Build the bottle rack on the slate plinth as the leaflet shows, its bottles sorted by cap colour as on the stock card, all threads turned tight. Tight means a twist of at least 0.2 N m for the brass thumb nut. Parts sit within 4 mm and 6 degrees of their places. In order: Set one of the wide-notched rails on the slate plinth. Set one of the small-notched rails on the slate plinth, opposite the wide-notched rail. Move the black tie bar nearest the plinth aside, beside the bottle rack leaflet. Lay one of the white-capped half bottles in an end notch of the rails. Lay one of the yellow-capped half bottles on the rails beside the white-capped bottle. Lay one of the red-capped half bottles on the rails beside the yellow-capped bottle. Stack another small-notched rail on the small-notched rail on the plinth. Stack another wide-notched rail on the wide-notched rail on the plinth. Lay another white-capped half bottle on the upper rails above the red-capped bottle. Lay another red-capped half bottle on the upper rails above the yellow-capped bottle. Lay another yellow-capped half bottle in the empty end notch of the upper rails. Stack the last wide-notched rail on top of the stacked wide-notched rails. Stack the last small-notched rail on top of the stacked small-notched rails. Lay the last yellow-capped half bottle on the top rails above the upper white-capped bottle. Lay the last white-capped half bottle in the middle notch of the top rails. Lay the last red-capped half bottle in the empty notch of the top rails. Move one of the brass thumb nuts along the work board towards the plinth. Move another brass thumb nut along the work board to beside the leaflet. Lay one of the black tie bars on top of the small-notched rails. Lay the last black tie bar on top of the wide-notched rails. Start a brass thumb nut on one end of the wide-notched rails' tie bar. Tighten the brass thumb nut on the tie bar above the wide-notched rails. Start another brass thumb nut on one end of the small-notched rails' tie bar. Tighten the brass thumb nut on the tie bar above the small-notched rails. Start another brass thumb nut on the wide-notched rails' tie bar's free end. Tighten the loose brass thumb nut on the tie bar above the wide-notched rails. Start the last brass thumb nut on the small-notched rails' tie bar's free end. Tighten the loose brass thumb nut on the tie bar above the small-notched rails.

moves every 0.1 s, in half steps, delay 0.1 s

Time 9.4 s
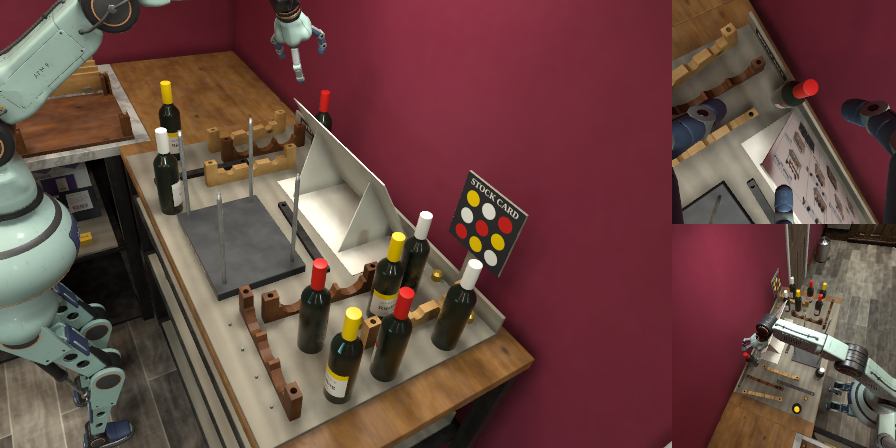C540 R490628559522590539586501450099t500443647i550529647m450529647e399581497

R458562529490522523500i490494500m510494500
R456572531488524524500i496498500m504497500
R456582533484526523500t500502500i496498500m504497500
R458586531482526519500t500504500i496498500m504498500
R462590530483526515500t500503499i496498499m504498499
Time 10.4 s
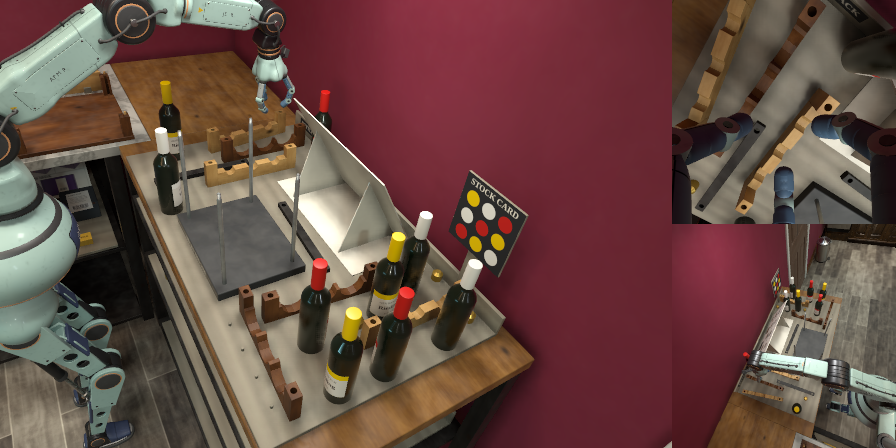C540 R470671572504600507557504418062t500460646i533519646m467519646e399596516

R468588521489510504500
R470582519493506505500
R481568513i501500500
R493554505
R498530500500500500500
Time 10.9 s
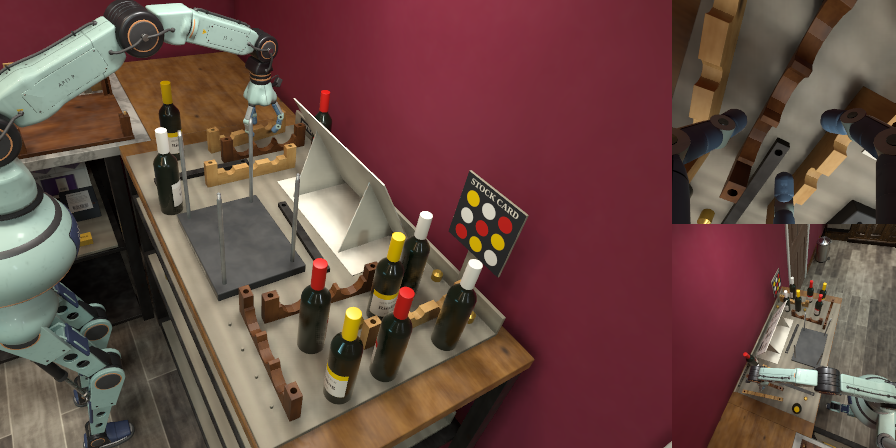C540 R463693577501600500551500414069t500457647i537521647m463521647e400605522

hold
hold
hold
hold
R500518500t500506500i496498500m504497500
R500538500
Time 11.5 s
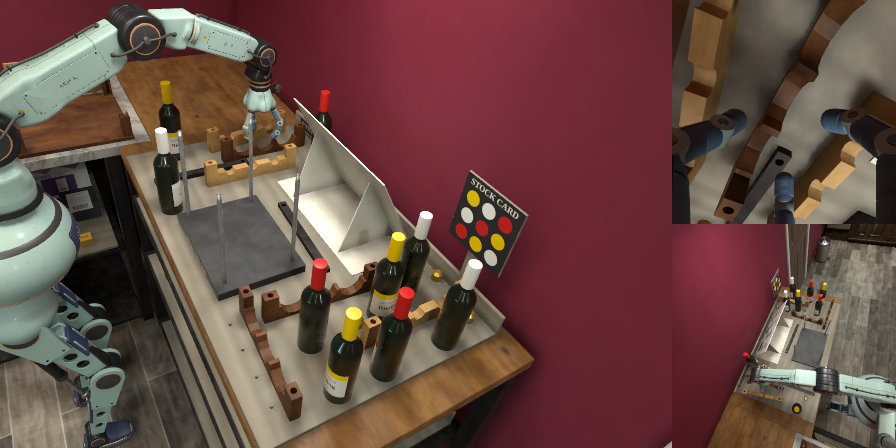C540 R463695577501600500550500414069t500457647i537521647m463521647e400606522

R500548500t500506500i495498500m504497500
R500546500t500506500i495497500m505498500
R500542500500498500500t500506500i496497500m505498500
R500538500t500506500i496497500m505498500
R502530500500500500500t500506500i495497500m505497500
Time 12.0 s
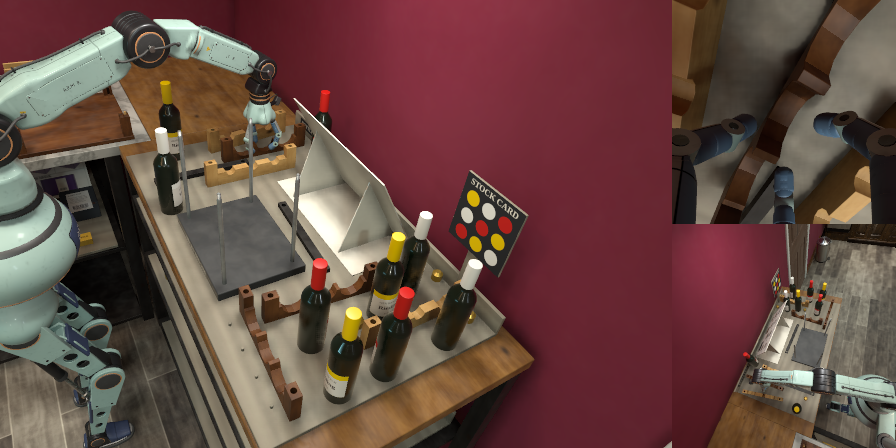C540 R462707577500600500551500414051t500468647i530517647m470517647e402612523

R500520500t500506500i495498500m504497500
R500512500t500506500i495498500m505497500
Rt500501500i495497500m505497500
Ri496497500m505497500
Ri496497500m505497500
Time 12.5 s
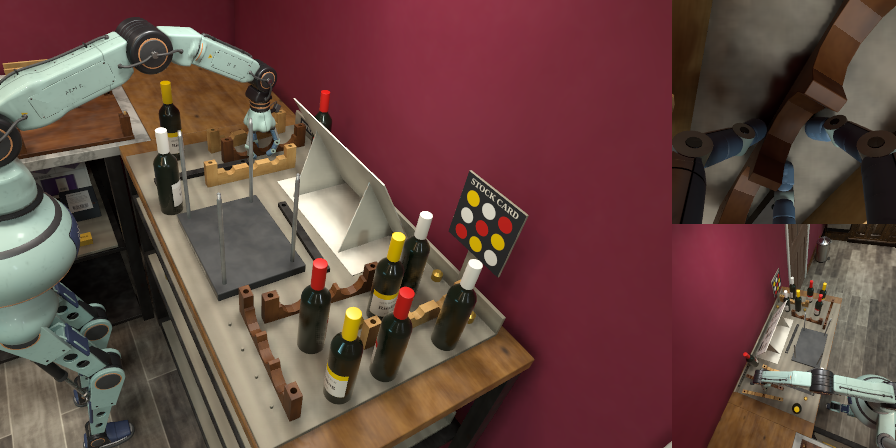C540 R463711577500600500551500414036t500474647i523513647m477513647e403614524

Ri495497500m505497500
Ri495497500m505497500
Ri495497500m505497500
Ri495497500m505497500
Ri495497499m506497499
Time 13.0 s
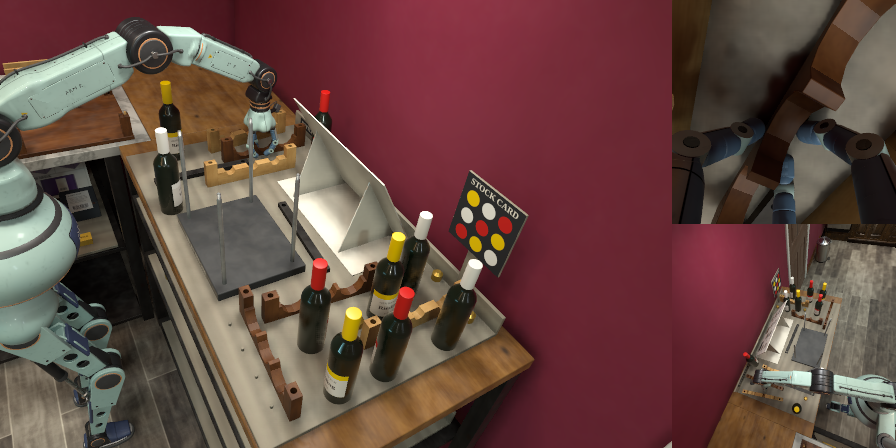C540 R463711577500600500551500414027t500473647i517510647m484510647e403613524

Ri500500499m506496499
Rt500503499i498499499m502498499
Rt500516494i484490491m514490491
Rt500528486i470482478m528483477
Rt500535479i466479469m534478467
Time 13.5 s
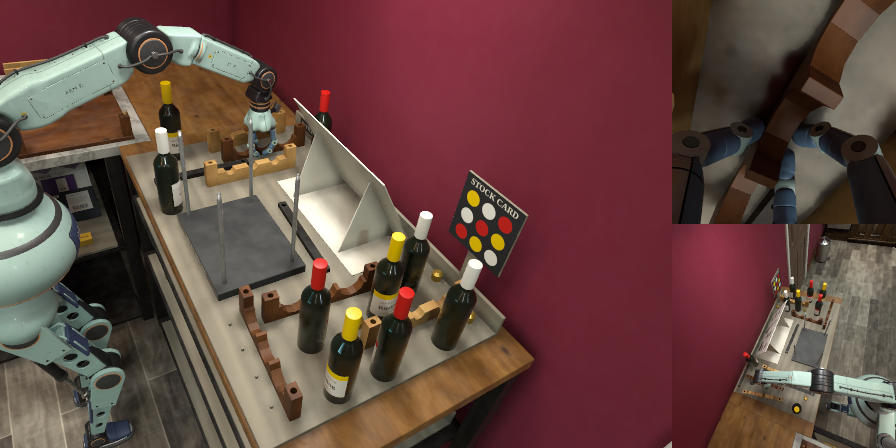C540 R463711577500600500551500414015t500474647i508507644m493507645e403613524

Rt500534480m529479470
Rm529479470
hold
hold
Ri471479471
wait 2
R500472500
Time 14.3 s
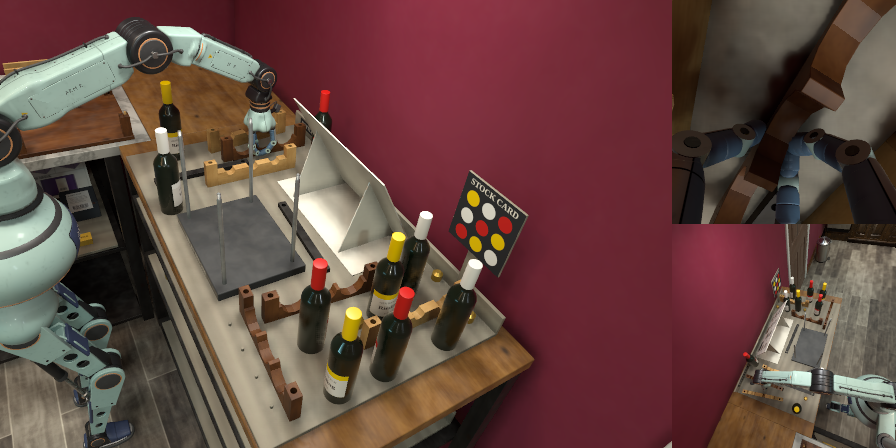C540 R463711577500600500551500414012t500476646i506507643m496507643e403613524

R498442498
R498414489498502502500
R496400479498506502500
R495390471500508502500
R492390464500512502500
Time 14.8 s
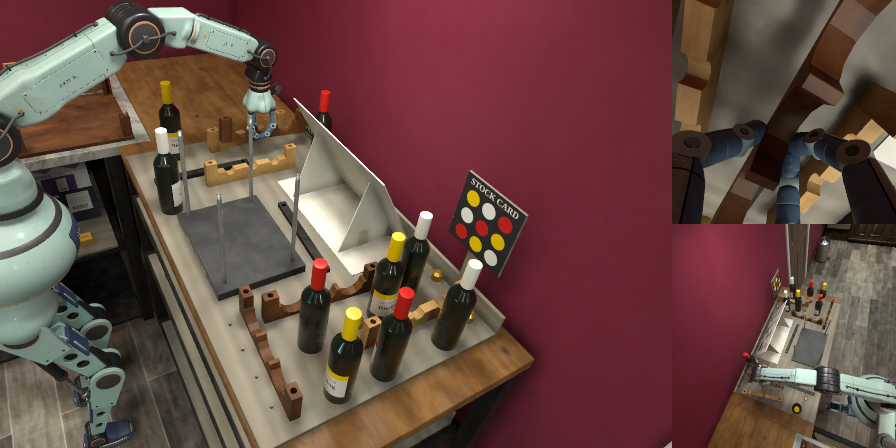C540 R462688573500600499548500412012t500476646i506507643m496507643e399600519

R493392462502514500500
R493390460505516497500
R496392457505520495500
R498396453505524493500
R505398448508528491500
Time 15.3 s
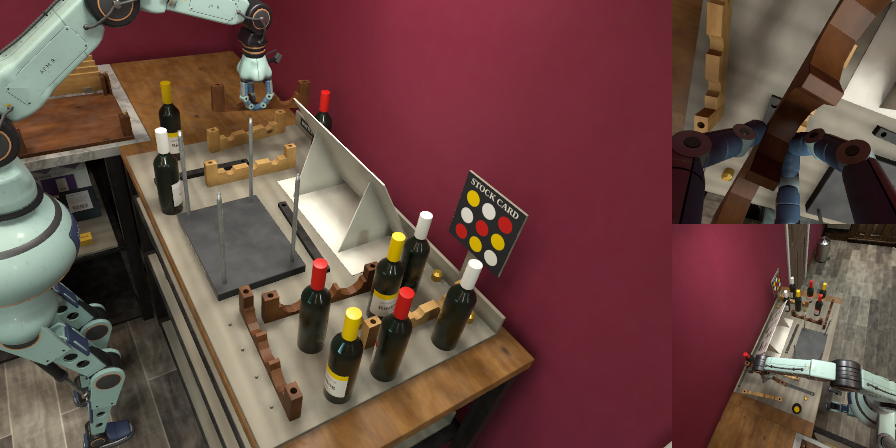C540 R461657560504600504530502405012t500476646i506507643m496507643e391580508

R512400443510532492500
R519412430510540492500
R522426421507546493500
R522442410505552497500
R523458403502556500500
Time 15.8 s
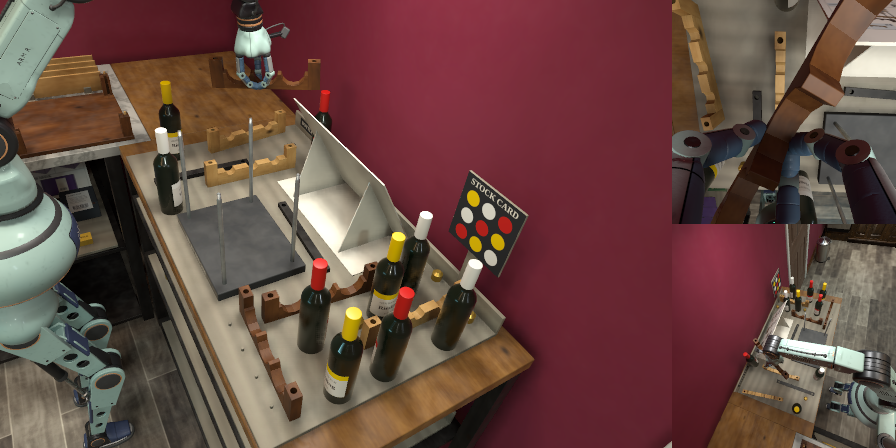C540 R467637539513599508488509401012t500476646i506507643m496507643e383567494

R522472400499556504500
R520480398499556506500
R519488396499556506500
R517490393499556506500
R517494391499556508500
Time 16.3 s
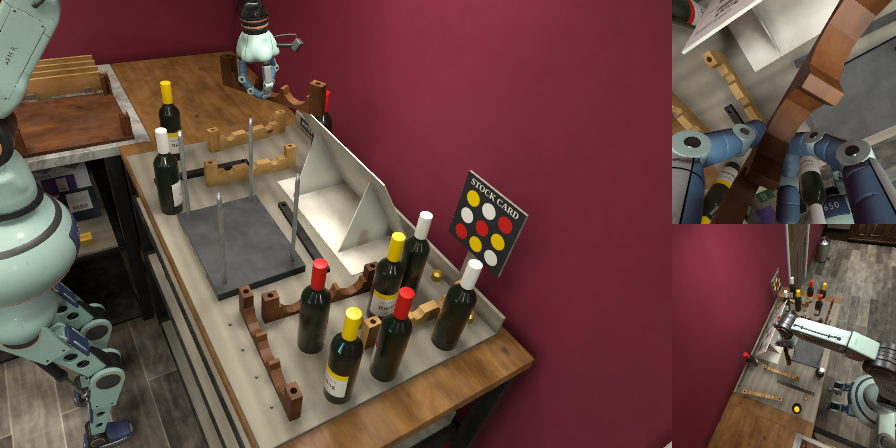C540 R472632511510600502439507421012t500476646i506507643m496507643e383564484

R517496391499554508500
R515498393497548506500
R514500399495542503500
R508510430498528502500
R504522464498512500500
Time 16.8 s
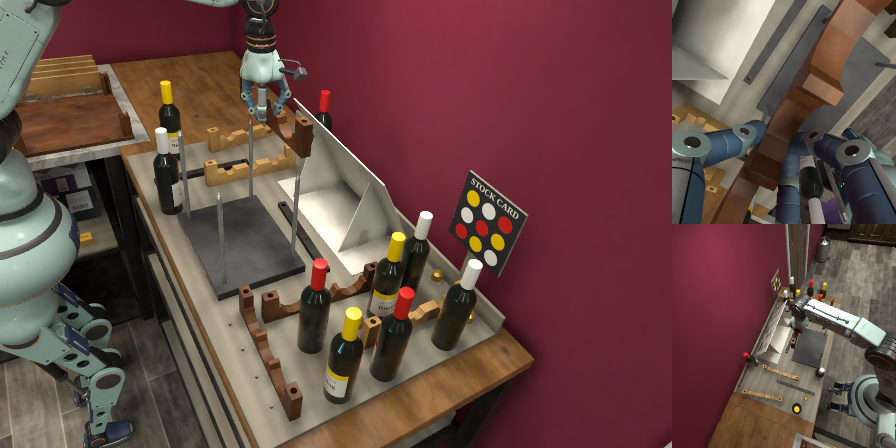C540 R475633487505600498415504447012t500476646i506507643m496507643e386565476

R502516486498504500500
R501504496
hold
hold
R502514502498500500500
R501530504
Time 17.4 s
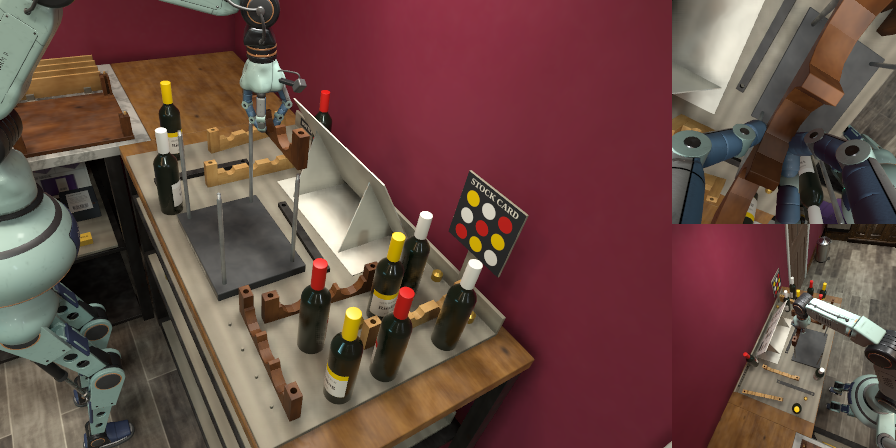C540 R476636485506600497414503449012t500476646i506507643m496507643e386565475

R502528502498502500500
R500516500
R498510500
R500510500
R500512500
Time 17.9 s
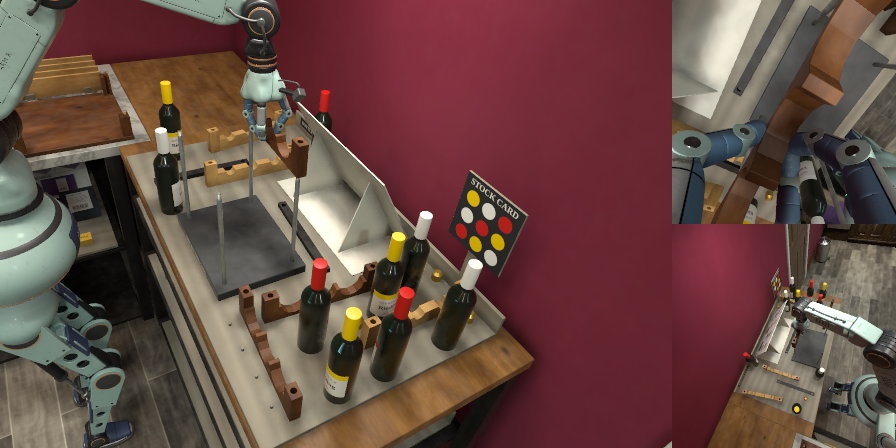C540 R476642486506600496414503450012t500476646i506507643m496507643e387565476

R500518500
R500530500
R500546500
R500568500
R500584500
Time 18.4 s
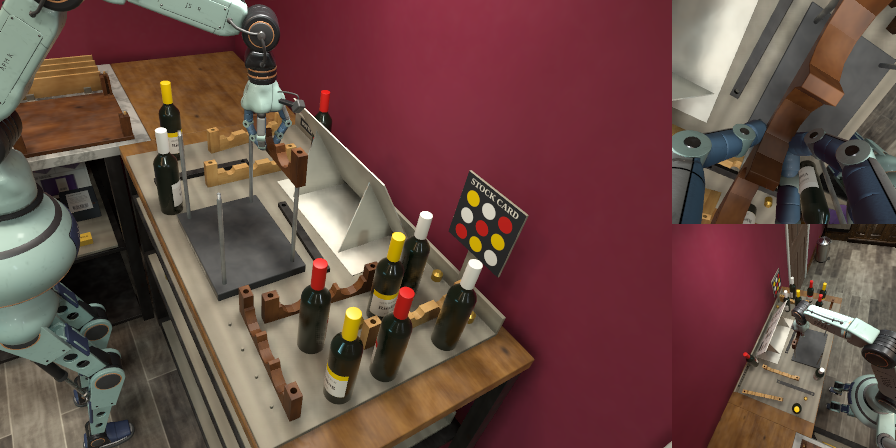C540 R476650486506600496414503450012t500476646i506507643m496507643e389567476

R500594500
R500598500
R500600500
R500600500
R500600502
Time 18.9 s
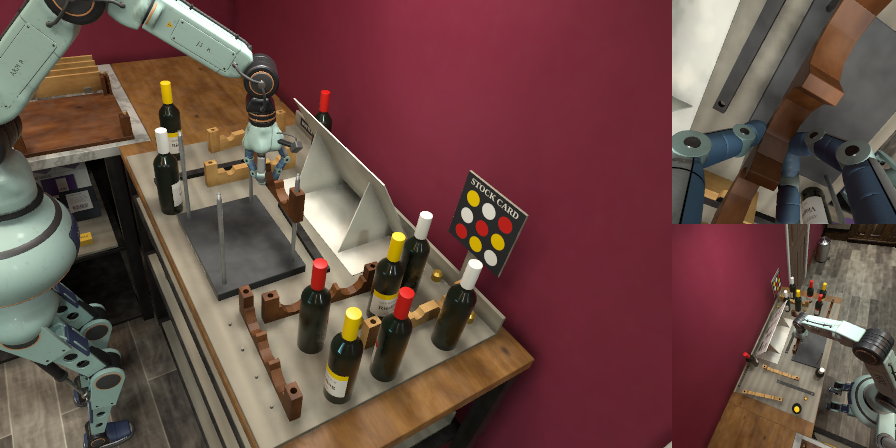C540 R476677486505600496414503450012t500476646i506507643m496507643e398574478

R500596502
R500590500
R500580500
R498560500
R498542500
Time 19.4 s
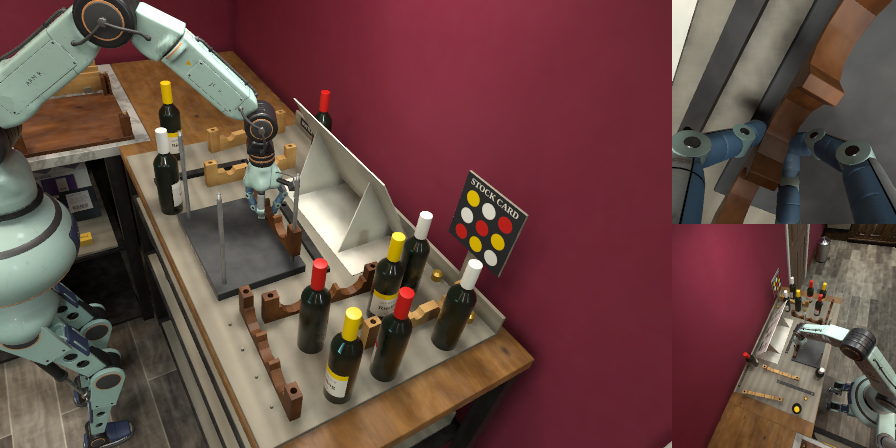C540 R476701486505600496414503449012t500476646i506508643m496508643e406584479

R500520500
hold
hold
Rt500525487i477483480m523483479
R500498500t500509497i491494495m509494495
R500496500t500499500i501500500m499500500
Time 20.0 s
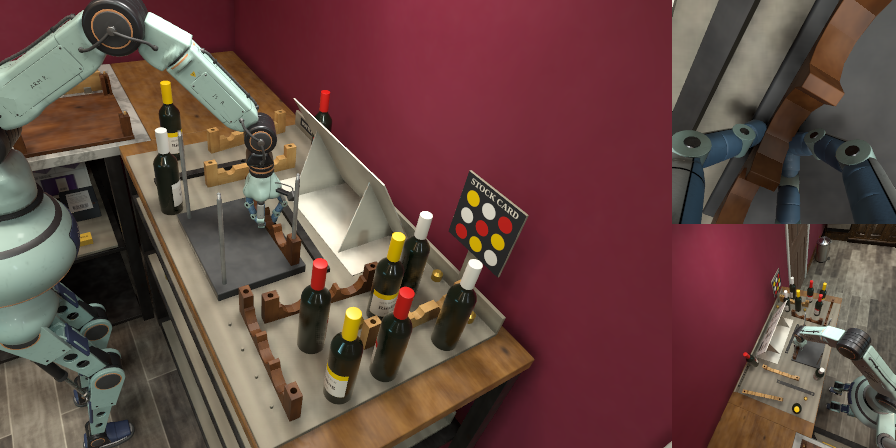C540 R476705486506600496414503449013t500475646i506508644m496508644e407585479

R500496500t500497500i502501500m498501500
R500494500t500496500i504502500m496502500
R500490500t500484500i520510502m479510502
R498474500t500478500i528513502m471513502
R498456502500498500500t500487500i523510502
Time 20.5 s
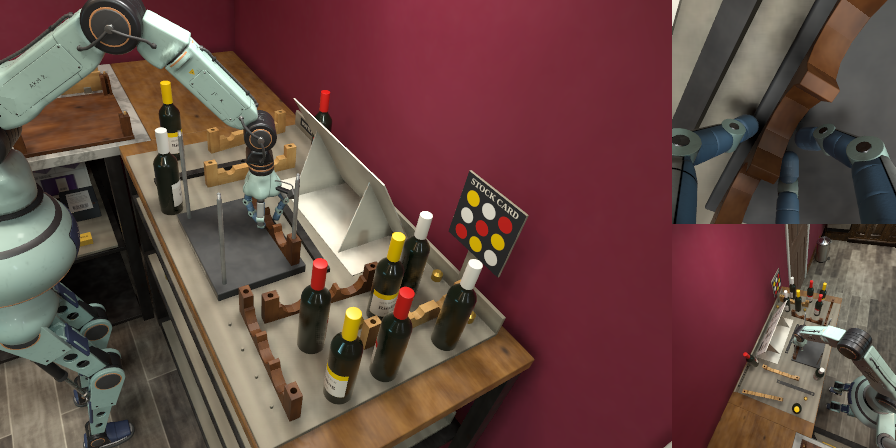C540 R476702486506600496414503449049t500458647i524516646m477516646e406583479

R503434507500496498500t500499500m486505501
R510418512499492496500i505502500
R525408521495480493500i503501500
R537408529493468493500
R544406536489460494500i501500500m499500500
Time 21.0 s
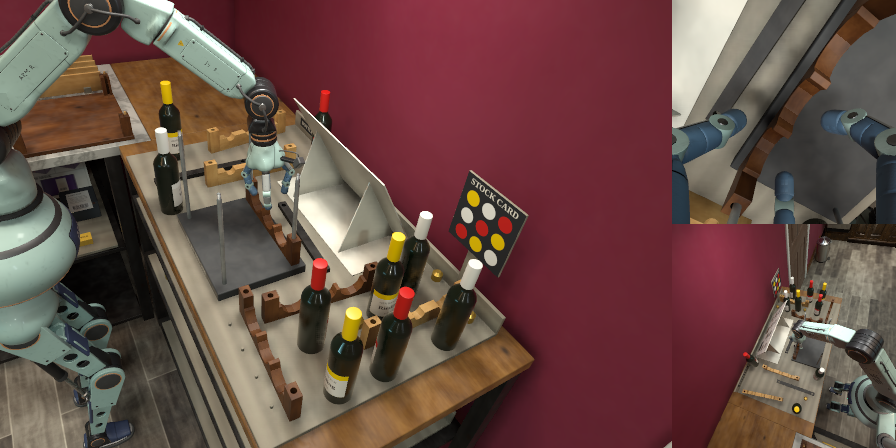C540 R481680490511599495422506437069t500457647i537522647m464521647e399575480

R544406538487454494500
R541408542485450495500
R534412547484448499500
R524418557483448503500
R510430567485450505500
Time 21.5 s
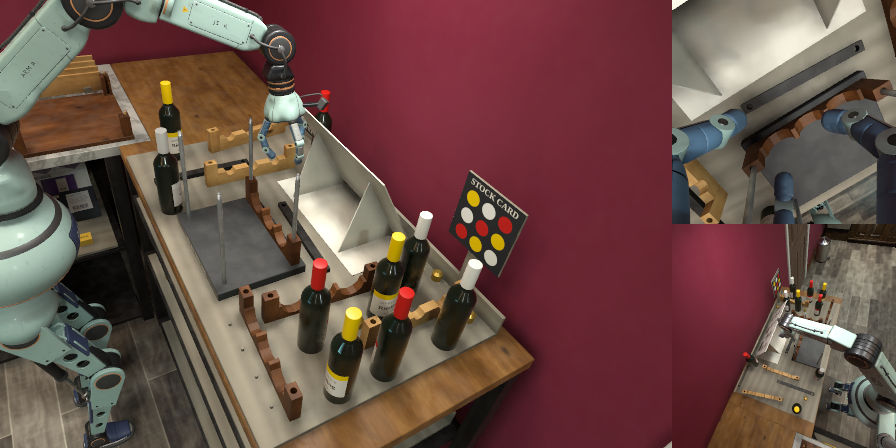C540 R490656502517598487459496409069t500457647i537522646m463521647e398576486

R487446583486454510500
R467466592490458512500
R455488596491464517500
R445504594493470519500
R441516589495472519500
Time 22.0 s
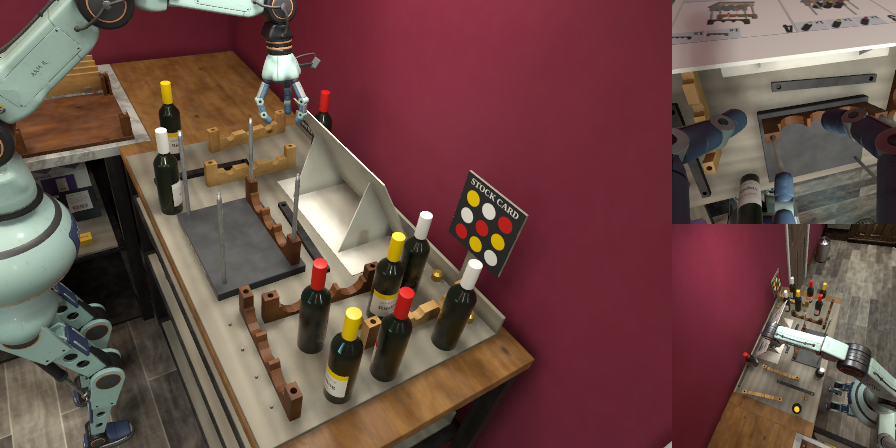C540 R481648526511598483496483402069t500457647i537522646m463521647e397580498

R440522589497474518500
R442530587499476516500
R445538590501474516500
R454544589503472515500
R462548591504472513500
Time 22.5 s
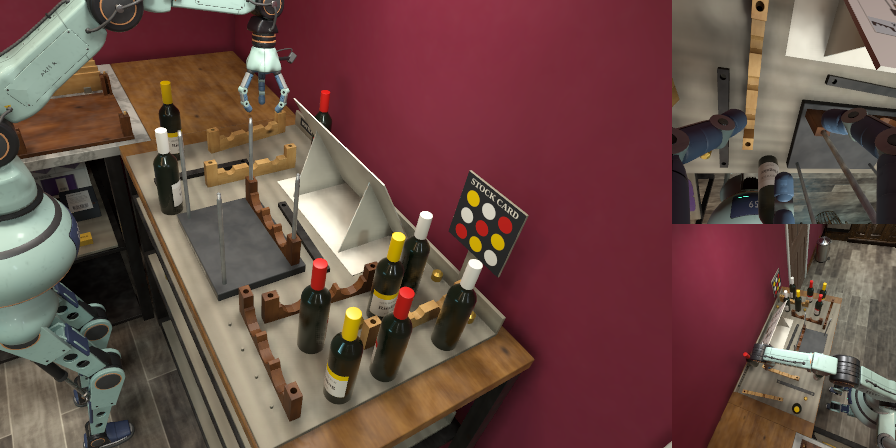C540 R465658553500599483526484405069t500457647i537522646m463521647e396586509

R468554590506472511500
R474558589509474508500
R477560585511474504500
R479562586511474504500
R479564586512474502500
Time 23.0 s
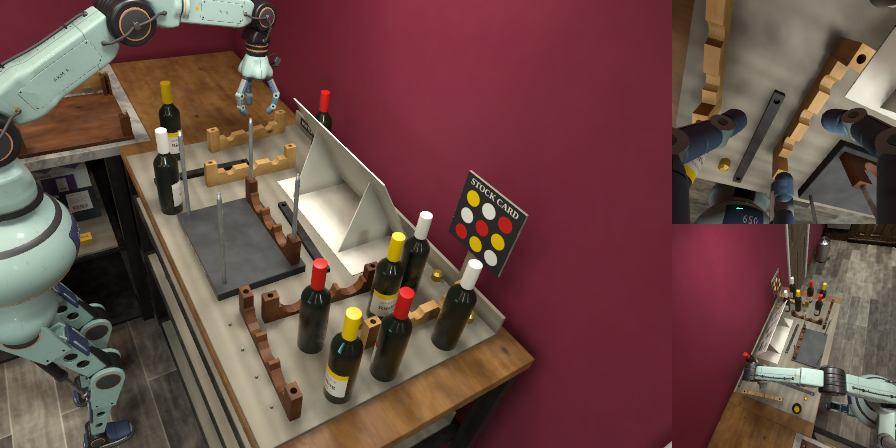C540 R458672574497599489548492413069t500457647i537522646m463521647e397600522

R479566584513476498500
R480564580515480497500
R479562571513482496500
R486560546509488497500
R494552523
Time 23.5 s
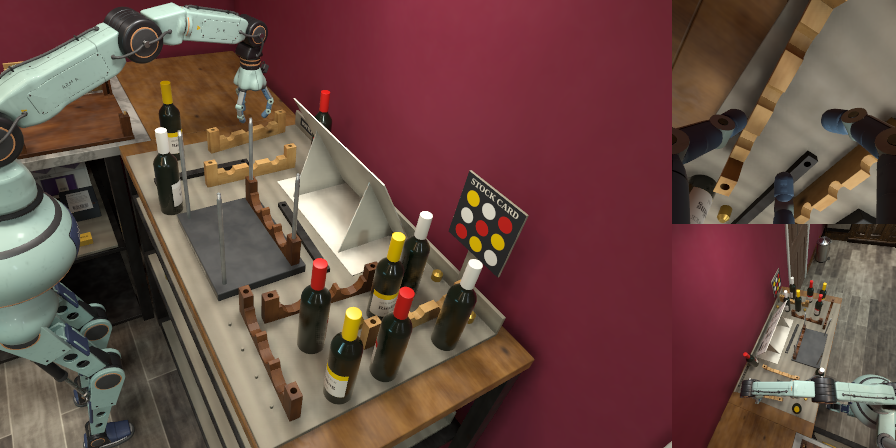C540 R453690594500600499563499422069t500457647i537522646m463521647e395612531

R499530506502500498500
hold
hold
hold
R502520500t500505500i496497500m505497500
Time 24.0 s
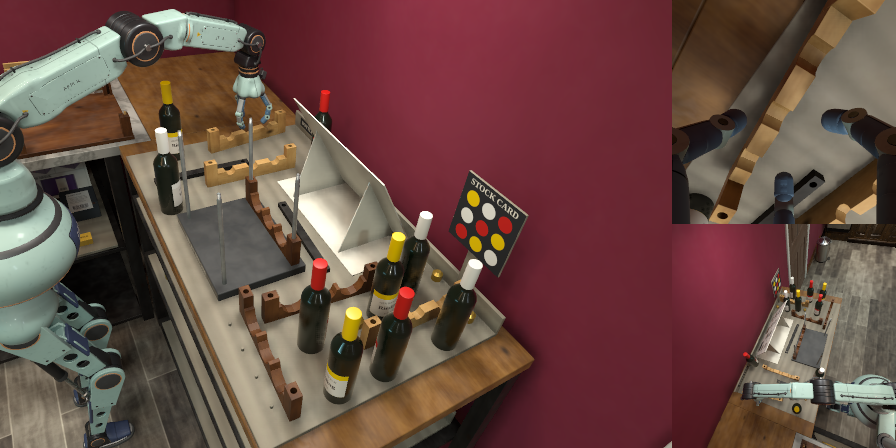C540 R452693595501600500563499422069t500457647i537522646m463521647e395613531

R502538500
R500548500t500505500i496498500m505497500
R500546500502500500500t500505500i496498500m505497500
R500544500t500505500i496498500m505497500
R500538500t500506500i496498500m505497500
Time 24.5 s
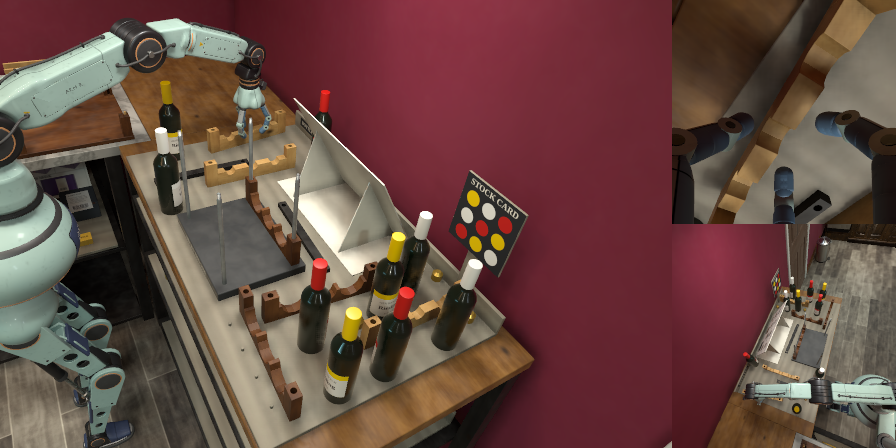C540 R453705595500600501563500422054t500465647i531518647m470517647e396618532

R500530500t500505500i496498500m505497500
R500520500t500505500i496498500m505497500
R500512500t500505500i496497500m505497500
Rt500505500i496497500m505497500
Rt500505500i496498500m505497500
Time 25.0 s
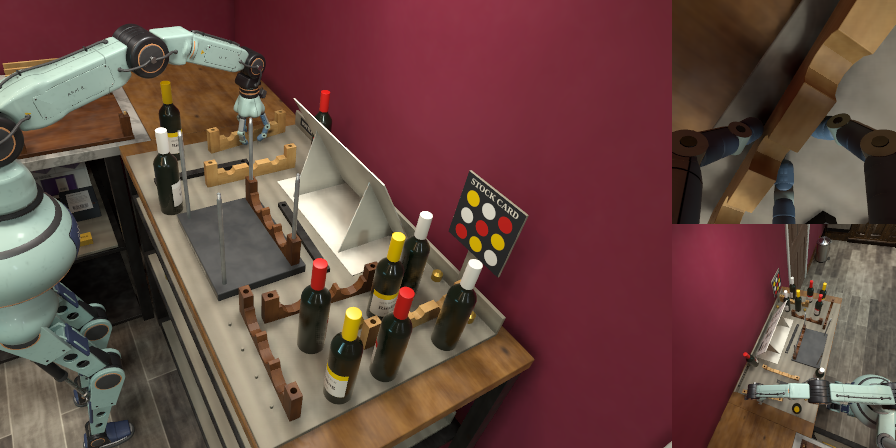C540 R452710595500600501563500422037t500474647i525514647m479512647e397621533

Rt500501500i496498500m505497500
Rt500499500i496498500m505497500
Ri496498500m501499499
Ri496498500
Ri496498500
